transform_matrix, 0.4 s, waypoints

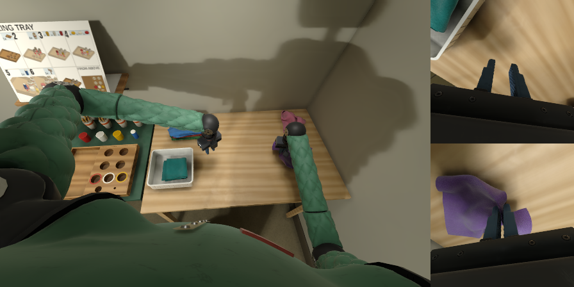R 684 -239 868, 10 -4 -99, -5 100 -5, 6. L 562 146 932, 0 0 -100, 76 -65 0, 26. Base. Camera 132 17 1678, 53 13 -84, 23 -97 0
right matrix: -0.994 -0.055 0.096 0.684 -0.059 0.997 -0.040 -0.239 -0.094 -0.045 -0.995 0.868; gripper: 0.006
left matrix: 0.646 0.764 -0.001 0.562 0.764 -0.646 -0.004 0.146 -0.003 0.002 -1.000 0.932; gripper: 0.026
base: 0.000 0.000 0.000

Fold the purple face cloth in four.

right matrix: -0.977 -0.186 0.104 0.652 -0.186 0.982 0.013 -0.181 -0.104 -0.006 -0.995 0.868
left matrix: 0.646 0.764 -0.001 0.562 0.764 -0.646 -0.003 0.147 -0.003 0.001 -1.000 0.932
